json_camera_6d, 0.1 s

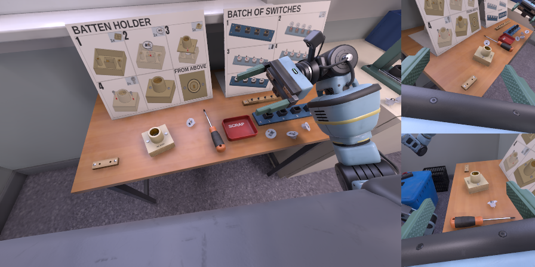R 130 -107 355, -95 32 5, -27 -87 42, 110. L -432 24 216, 65 -44 61, 74 55 -39, 110. Camera 425, 0 -54 -84
{"right": {"position": [0.130, -0.107, 0.355], "rotation": [-0.177, -0.380, -0.908, -0.269, -0.869, 0.416], "gripper": 0.110}, "left": {"position": [-0.432, 0.024, 0.216], "rotation": [0.167, -0.708, -0.686, 0.737, 0.552, -0.390], "gripper": 0.110}}

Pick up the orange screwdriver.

{"right": {"position": [0.130, -0.107, 0.355], "rotation": [-0.177, -0.380, -0.908, -0.269, -0.869, 0.416], "gripper": 0.101}, "left": {"position": [-0.432, 0.024, 0.216], "rotation": [0.167, -0.708, -0.686, 0.737, 0.552, -0.390], "gripper": 0.101}}
